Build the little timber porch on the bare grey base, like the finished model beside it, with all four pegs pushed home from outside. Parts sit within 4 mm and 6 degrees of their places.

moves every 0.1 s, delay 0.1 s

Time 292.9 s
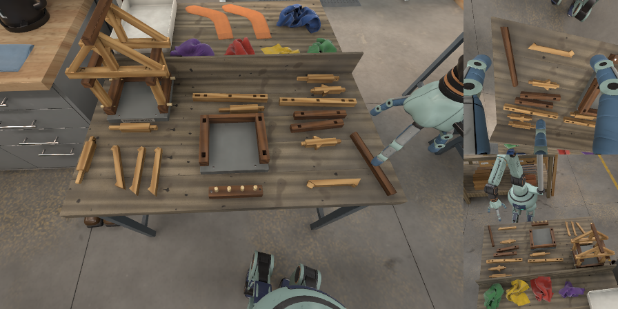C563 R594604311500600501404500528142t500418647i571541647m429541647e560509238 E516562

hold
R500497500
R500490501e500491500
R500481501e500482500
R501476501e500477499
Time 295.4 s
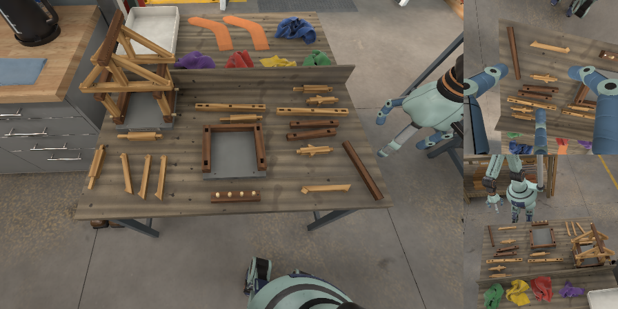C563 R595605312500600501404500528085t500444647i542524647m458524647e561508239 E516562

Rt500508500i489494500m511494500
Rt500509500i490494500m510494500
Rt500511500i495497500m505497500
Rt500512500i496498500m504498500
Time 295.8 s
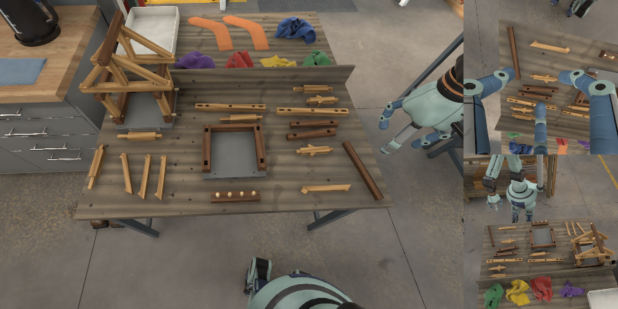C563 R595605312500600501404500528061t500455647i531517647m469517647e561508239 E516562

Rt500512500
Rt500504499i492496498m508496498
Rt500501500i499500500m501500500
Rt500502500
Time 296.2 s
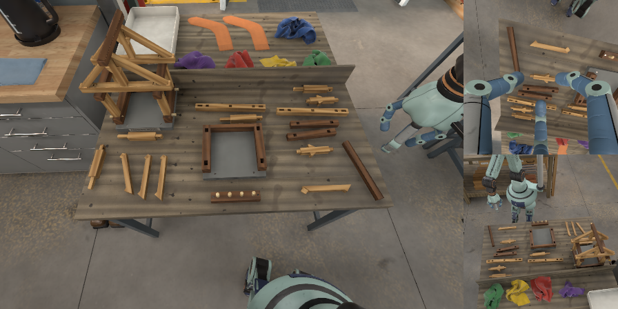C563 R595605312500600501404500528048t500464646i526515646m474515646e561508239 E516562

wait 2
Ri501500500m499500500
hold
B501500502
B508500512
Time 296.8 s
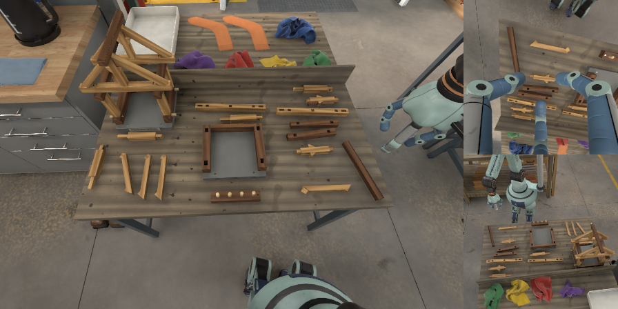C563 R595605312500600501404500528050t500467647i528516647m472516647e561508239 E516562

B519501528
B530502545
B537503557
B541504564
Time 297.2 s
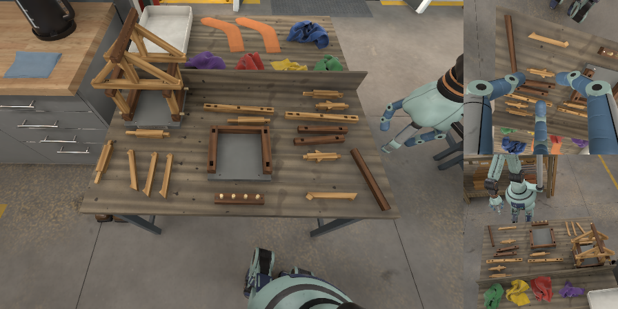C562 R595605312500600501404500528050t500467647i529516647m471516647e561508239 E516562

B541504563
B538503558
B532502549
B522502535
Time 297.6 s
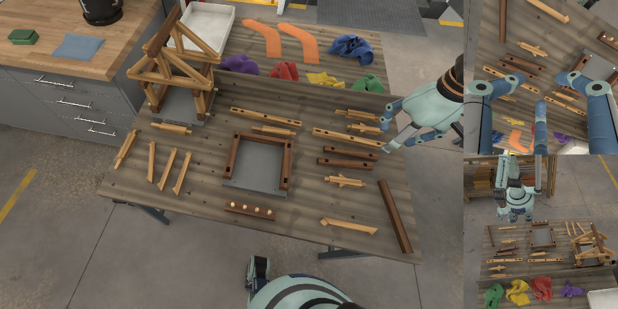C563 R595605311500600501404500528050t500467647i529516647m471516647e561508240 E516562

B510501516
hold
hold
hold
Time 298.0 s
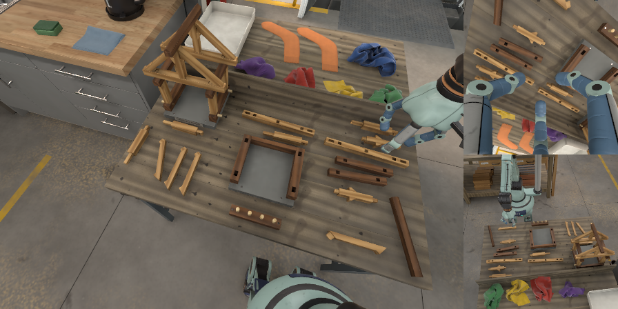C563 R595605311500600501404500528050t500467647i529516647m471516647e561508239 E516562

hold
hold
hold
hold
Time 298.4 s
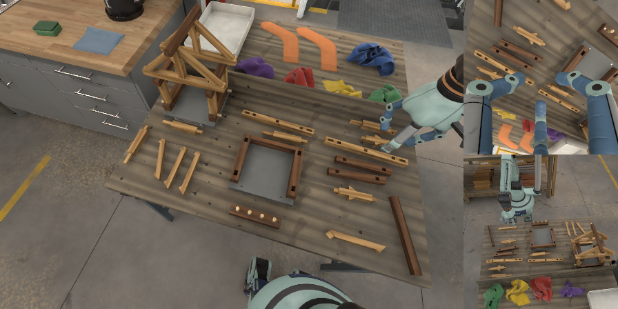C563 R595605312500600501404500528050t500467647i529516647m471516647e561508239 E516562

E488497
E461489
E428480
E403474
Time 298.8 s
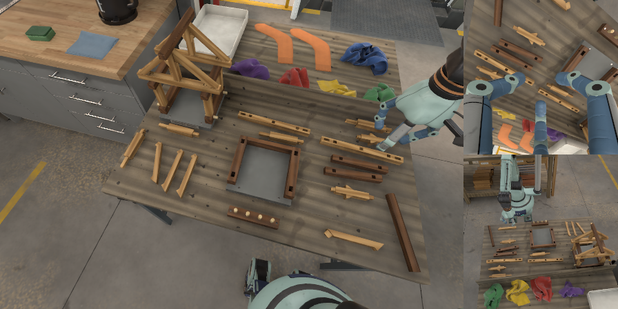C561 R587605319500600501402500520050t500467647i529516647m471516647e560509244 E511560

E395472
E407475
E438483
hold
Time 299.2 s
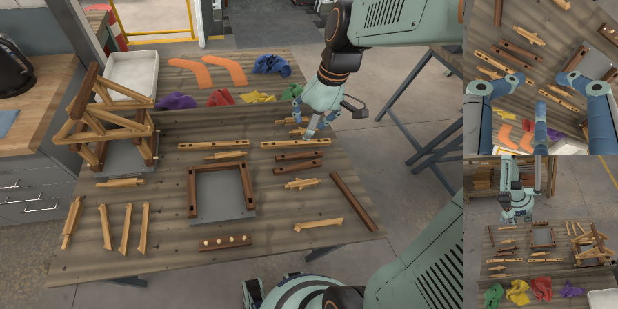C555 R542608345500600501403500477050t500467647i529516647m471516647e548511265 E487554

hold
hold
hold
hold
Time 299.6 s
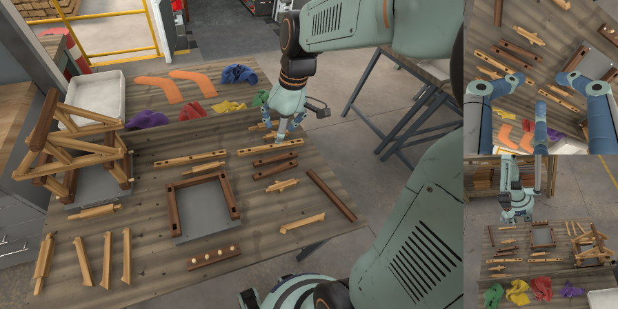C554 R534608348500600501404500471050t500467647i529516647m471516647e546512268 E483553

hold
R501504506500503500500
R501509512501507500500
R502515521501511501500
R503520529502515501500
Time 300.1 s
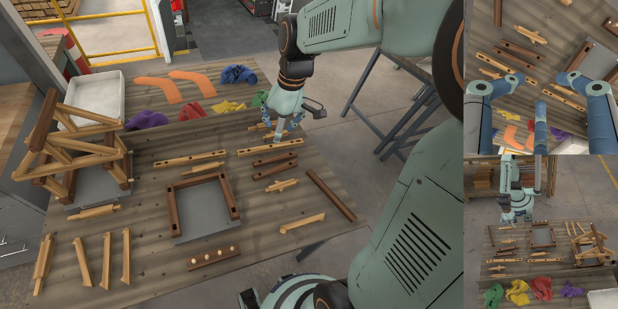C553 R534612353499600502402500480050t500467647i529516647m471516647e545514274 E483553

R504527538502519501500
R504531543503523502500
R504534547503527502500
R505534548503528502500
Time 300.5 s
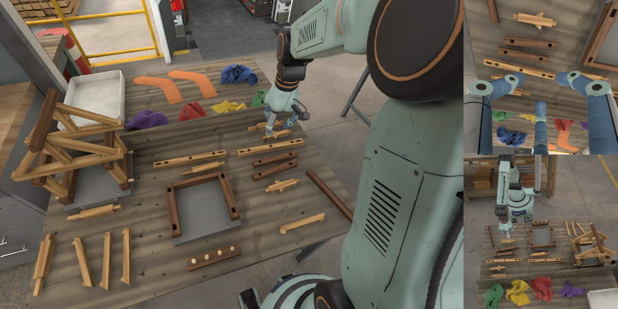C554 R536625371498600505401497514050t500467647i529516647m471516647e544522292 E483553

R505535549504529503500
R505535548504530503500
R505535548504530504500
R504535549504530504500
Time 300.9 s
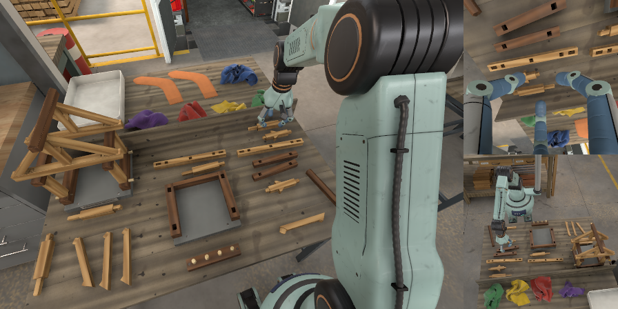C554 R538641393497599510417491556050t500467647i529516647m471516647e545537311 E483553

R505535549503530504500
R505535548503529504500
R505534547503527504500
R504533545503524504500
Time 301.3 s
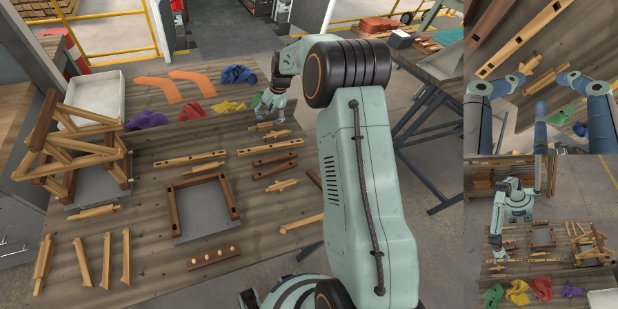C554 R540656414496599515450485585050t500467647i529516647m471516647e546558326 E483553

R503530537503520504500
R502528527503516503500
R501523518503511502500
R499518510502507501500
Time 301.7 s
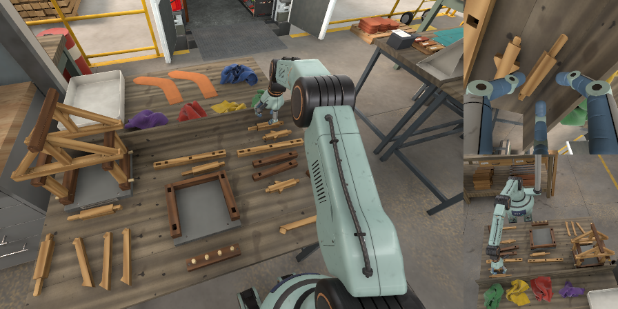C554 R541668427496598518473481594050t500467647i529516647m471516647e547576334 E483553

R499510504501504501500
hold
hold
R500500500
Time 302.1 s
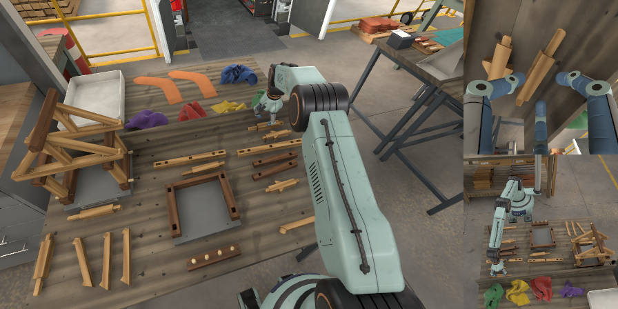C554 R541671428495598519476480595050t500467647i529516647m471516647e547579335 E483553

R500501501
R500506502
R500511503
R499515504
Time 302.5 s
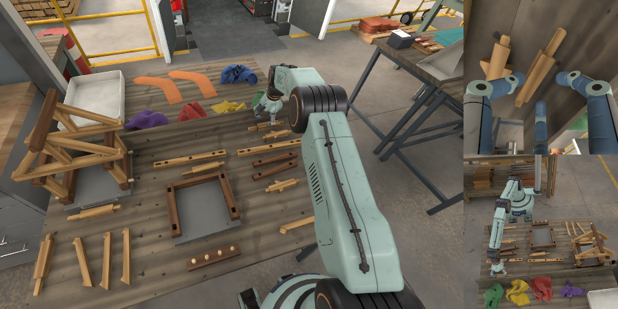C554 R541673429495598519476480595050t500467647i529516647m471516647e547582335 E483553

R499517504
R499516503
R500514503
R500513503
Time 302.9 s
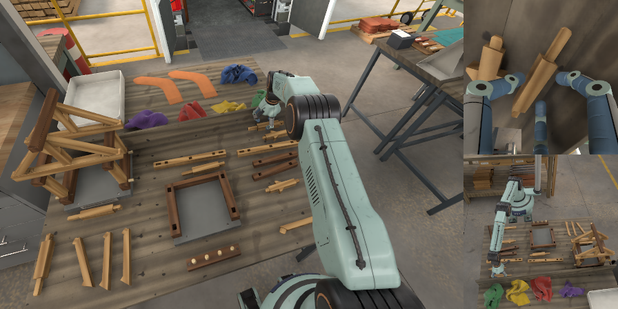C554 R541680430495598519476480595050t500467647i529516647m471516647e547589337 E483553

R499511502
R499507501
hold
hold
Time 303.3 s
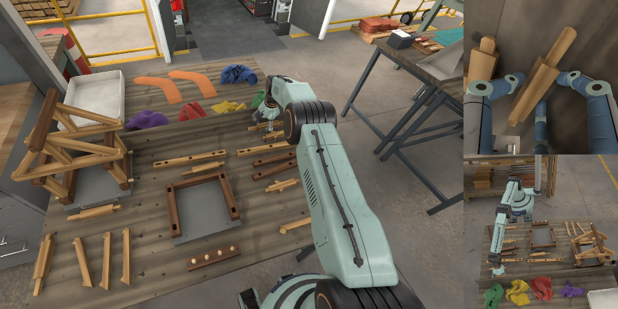C554 R541683431495598519476480595050t500467647i529516647m471516647e547593337 E483553

Rt500506500i494497500m506497500
Rt500512500i489494500m511494500
Rt500512500i489494500m511494500
Rt500506500i495497500m505497500
Rt500506496i493495495m507495495
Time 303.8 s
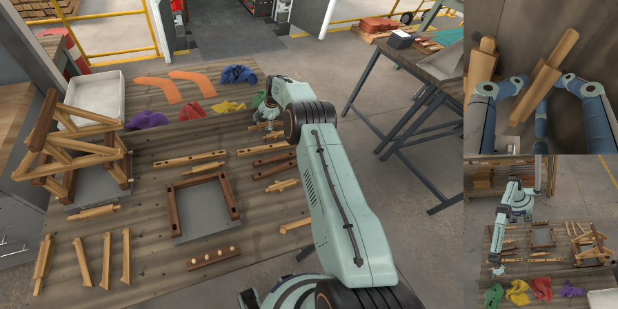C554 R541683431495598519476480595034t500474648i520514648m480513648e547592337 E483553

Rt500513493i485489490m515490490
R500499500t500519490i480486487m520487487
R500492500i486488491m514488491
R500485500500499499500t500521491i488488493m511488493
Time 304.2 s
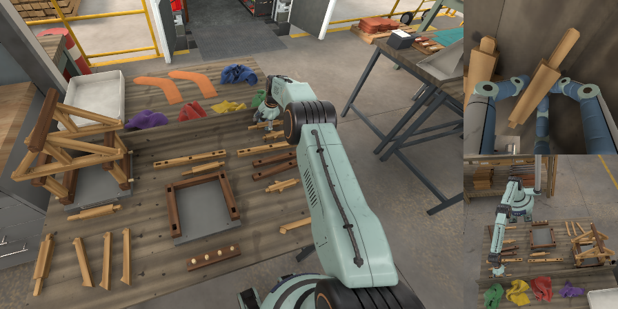C554 R541683431495598519476480595020t500475646i509511641m492511641e547591337 E483553

R500483499499497498500t500520491i491488493m509488493
R499483496497495496500
R496480490494490493500
R493476484491485490500
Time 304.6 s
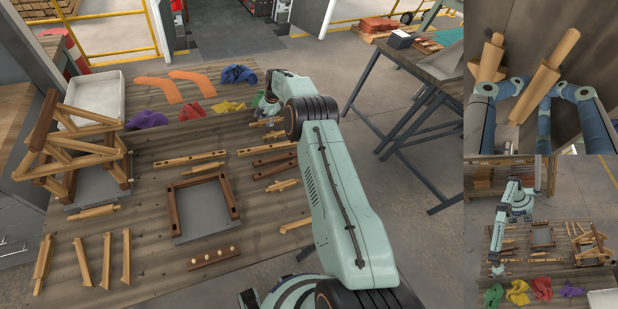C554 R540675429499599516469484594018t500475646i507511641m493511641e545587336 E483553

R490475477489480487500
R487475472487476485500
R485477469486475484500
R484480468486475483500
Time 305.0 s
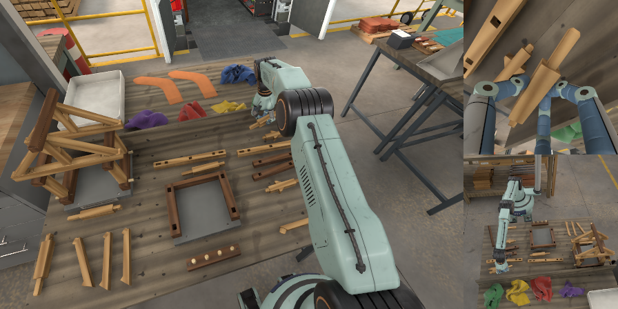C554 R536665419516599502440508580018t500475646i507511641m493511641e537580334 E483553

R483482469486474483500
R483485470486474484500
R483488471486474484500
R482489472486474483500
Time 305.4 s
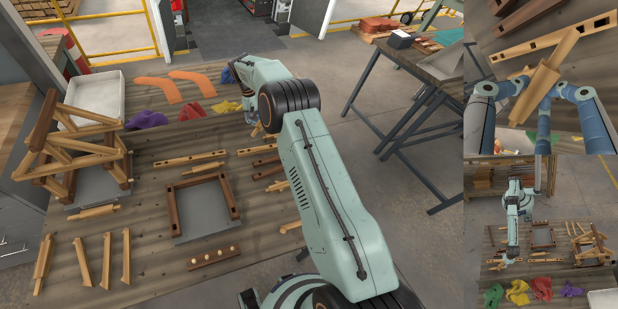C554 R530657405541591494421539547018t500475646i507511641m493511641e526572329 E483553

R481491473487474483500
R481492474487474483500
R481494475487475483500
R480494476487475483500
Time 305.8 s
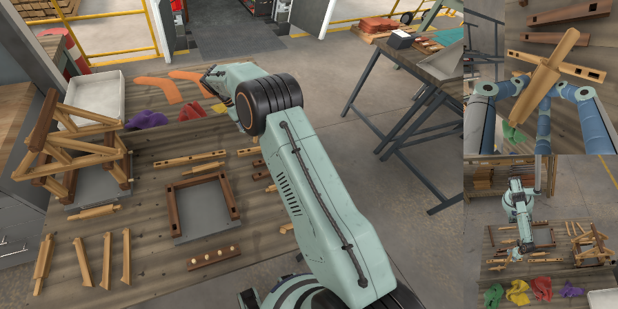C554 R522653393565576498424565505018t500475646i507511641m493511641e514568323 E483553

R480495477488475483500
R480495477488474482500
R479495478488475482500
R479496478489475482500
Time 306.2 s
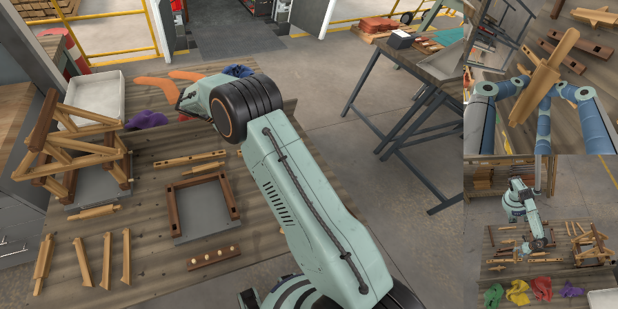C554 R514650384580558515449579466018t500475646i507511641m493511641e504564316 E483553

R478496478489475482500
R478496479490475482500
R478496479491475481500
R477495479491475481500
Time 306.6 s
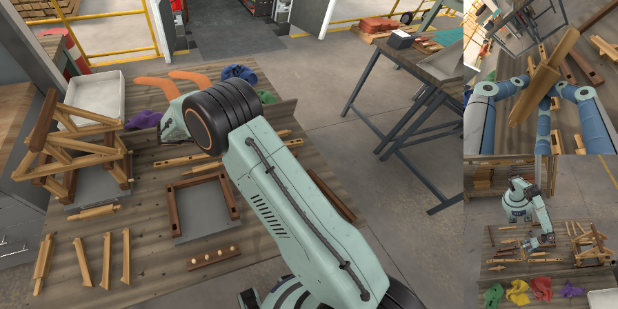C554 R504648375583538540491580441018t500475646i507511641m493511641e495562307 E483553

R476495479492475481500
R475496478493475481500
R474496477494475481500
R473496477495475481500
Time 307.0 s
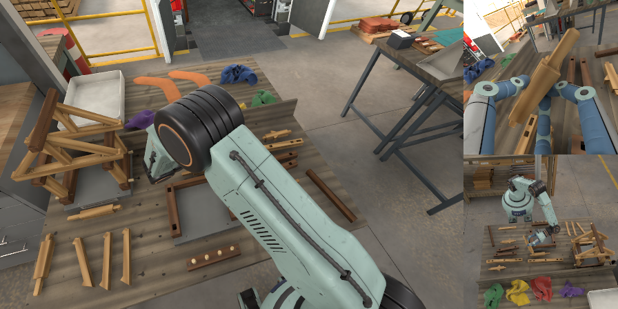C554 R494645367574523564532570437018t500475646i507511641m493511641e489560300 E483553

R471496476496474480500
R471496476497473480500
R470496475498473481500
R468496475498474482500
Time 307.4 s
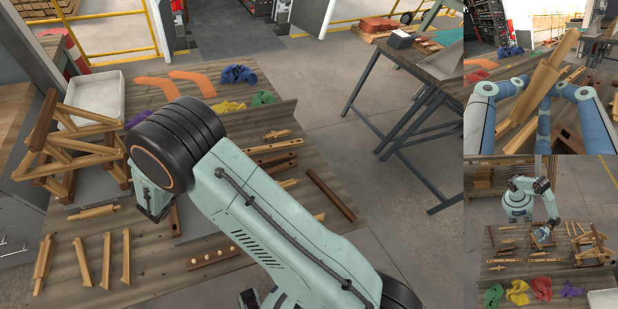C554 R479643356543508590578547459018t500475646i507511641m493511641e482557289 E483553

R466497474499473482500
R465498473501473482500
R463500474502473483500
R462503476502473484500
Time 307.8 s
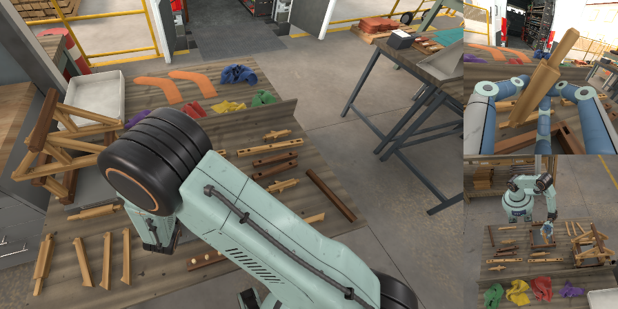C554 R462641344505501600597522495018t500475646i507511641m493511641e478556282 E483553

R467508481502476487500
R474512486502480490500
R484514492502485493500
R494513497501490496500
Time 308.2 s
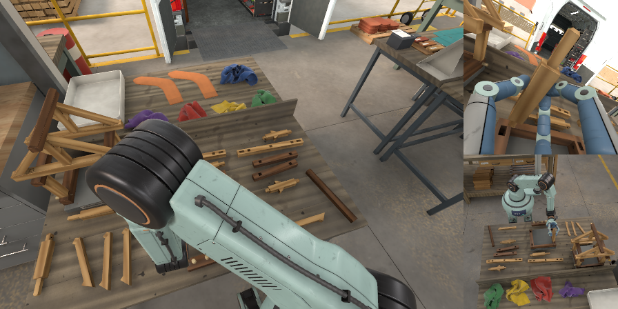C554 R448645336471500596596504529018t500475646i507511641m493511641e476560282 E483553

R498508500501495498500
R500503501
hold
hold
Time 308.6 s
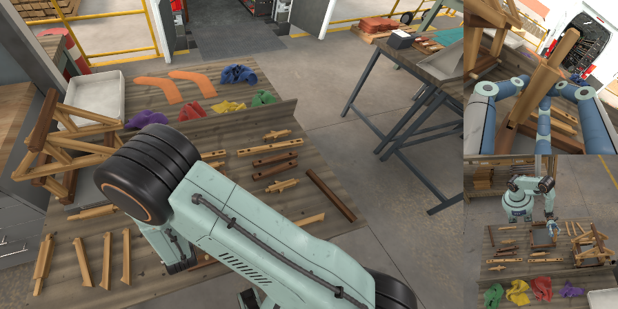C554 R447648336465500594594500535018t500475646i507511641m493511641e476562283 E483553

R500500501499500500500
R500501503498499500500
R500502503498499500500
R500502503498499500500
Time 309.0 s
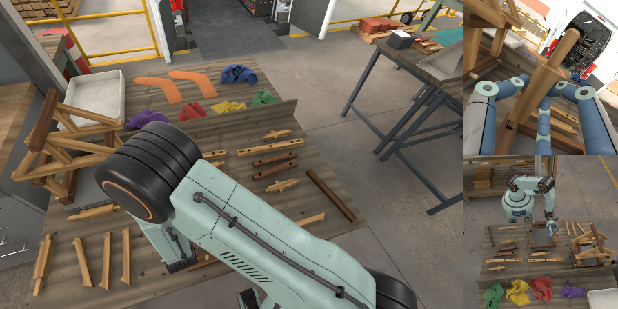C554 R447648337464501593593501536018t500475646i507511641m493511641e477562284 E483553

R500502502
R500503501
R500504500
R500505500
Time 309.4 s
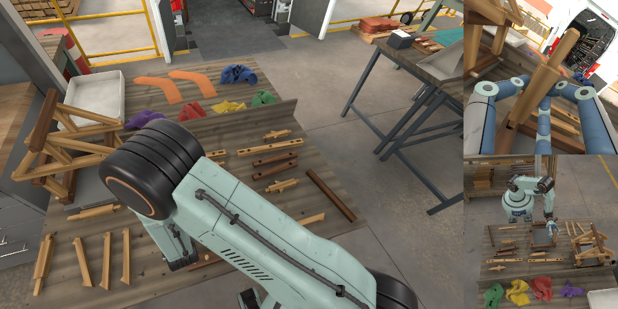C554 R446650337464503593593501536018t500475646i507511641m493511641e477562285 E483553

R500506500
R500507500
R500508500
R500508500
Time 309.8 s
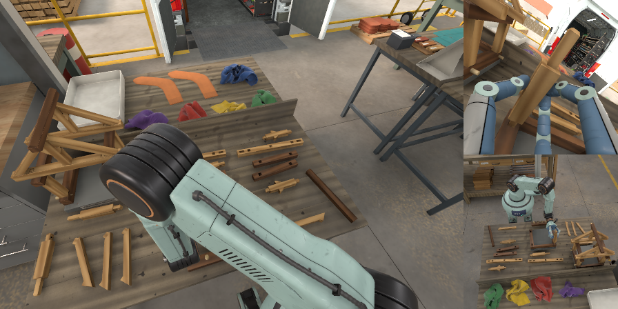C554 R446653337464503593593501536018t500475646i507511641m493511641e475565286 E483553

R499508500
R499508500
R500506500
R500504500
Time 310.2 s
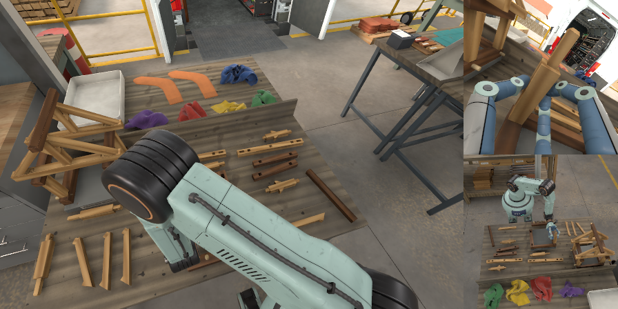C554 R446656337464502593593501536018t500475646i507511641m493511641e474569286 E483553

hold
hold
Rt500515494i493492495m507492495
Rt500505499i498497499m502497499
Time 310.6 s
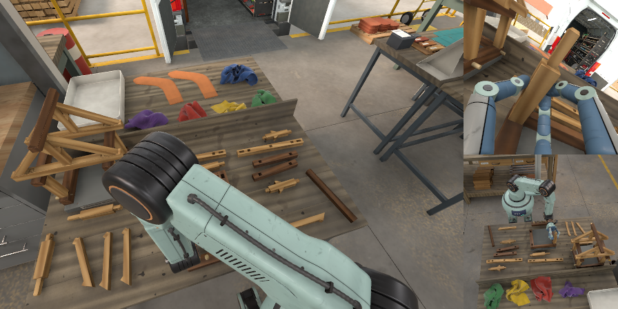C554 R446657337464502593593501536018t500475646i507511641m494511641e474569286 E483553

Rt500499500i501500500m499500500
Rt500497500i503501500m497501500
Rt500495499i504502500m495502500
Rt500491499i517506503m483506503
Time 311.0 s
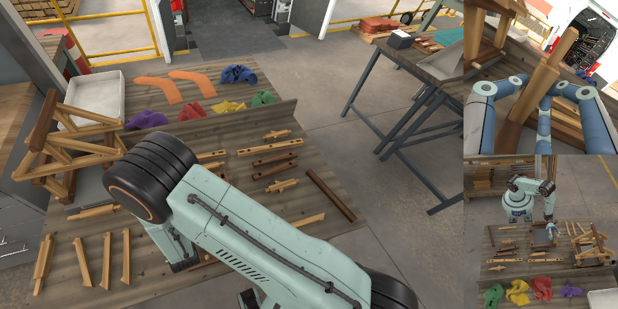C554 R446657337464503593593501536024t500471646i509512641m491512641e474569286 E483553

Rt500492500i518505504m481505505
Rt500498500i515504504
R501500498i509501503m491501503
R504500492
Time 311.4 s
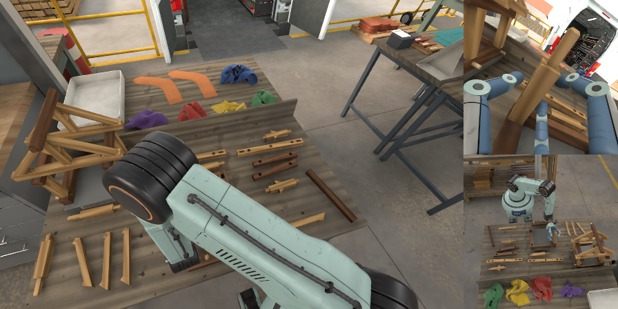C554 R446657337464503593593501536049t500465646i527517646m473517646e474569286 E483553

R507499484
R510497478
R513495474
R518490475
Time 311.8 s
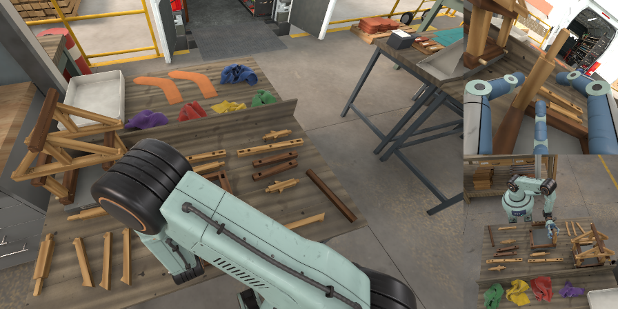C554 R451656328463503593593501537051t500466646i529517647m471517647e472568280 E483553

R521486479
R520486487499504502500
R517488494498508505500
R518488498498514510500
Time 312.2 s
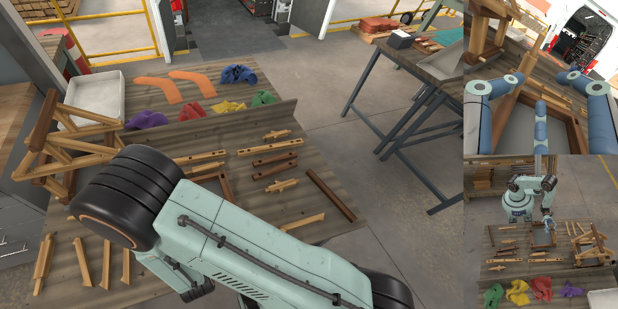C554 R459650321468503595595505532051t500466646i529517647m471517647e472562275 E483553

R523487501498519513500
R526486505497524517500
R526487510497526520500
R524490514498527521500
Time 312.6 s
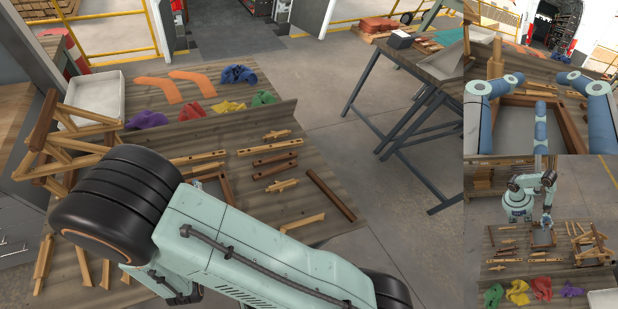C553 R471644324500504600595530499051t500466646i529516647m471517647e474556271 E483553

R522494517499528522500
R519497517500527522500
R517498517501526522500
R515499516502525522500
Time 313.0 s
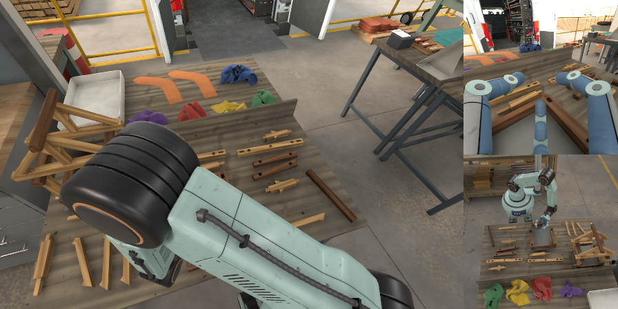C554 R481643331537511592572559464051t500466646i529516647m471517647e479552276 E483553

R513500515503525522500
R512501514504525522500
R511502513505525522500
R509502512505525521500
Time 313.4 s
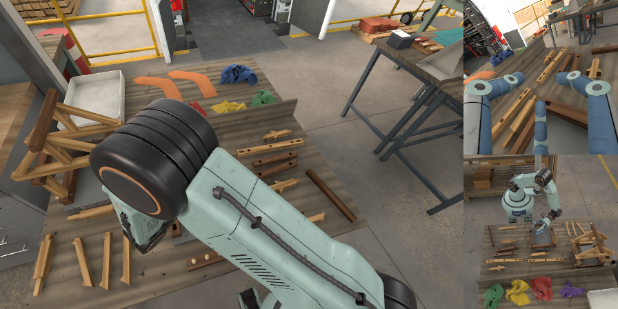C554 R488643336564524573530580448051t500466646i529516647m471517647e483550282 E483553

R508502512506525521500
R507503512507525521500
R505505511508525521500
R502506511509526520500
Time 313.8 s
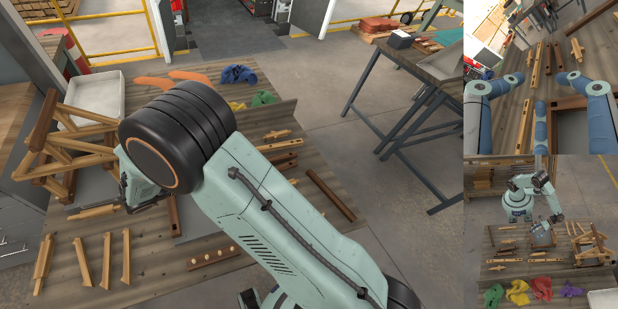C554 R491645341577541549483587454051t500466646i529517647m471517647e488549289 E483553

R501506511509526520500
R499507511509526519500
R497508512509526519500
R495509512509526519500
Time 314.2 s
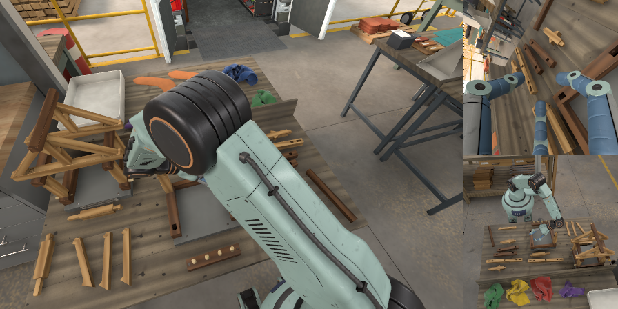C554 R491649345577559524444581482051t500466646i529517647m471517647e493551296 E483553

R493509513509527518500
R492510513509527517500
R490511514510527517500
R489510515509528517500
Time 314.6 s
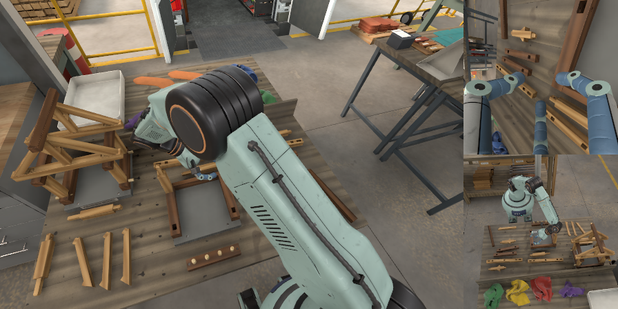C554 R487653350567574506426565515051t500466646i529517647m471517647e496552301 E483553

R488510515509528517500
R487511516509528517500
R486511518508528517500
R485512519508528517500
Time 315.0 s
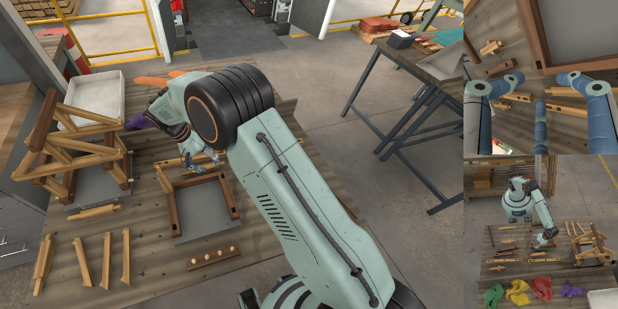C554 R480659357542590491430538560051t500466646i529517647m471517647e502555309 E483553

R485512519508528516500
R485512519507528515500
R486513519505526515500
R488513516504522513500
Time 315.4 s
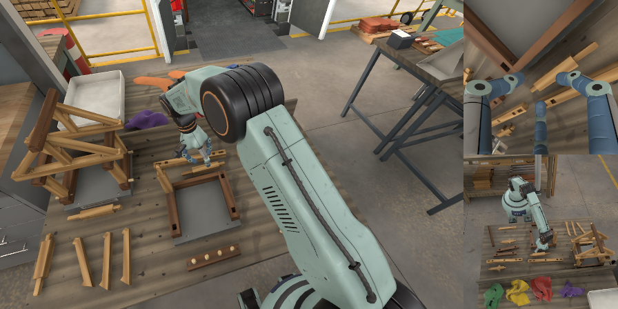C554 R473665366515598488455517588051t500466646i529517647m471517647e506558314 E483553

R491512512504517510500
R494512507503510506500
R497512504501505503500
R499508502
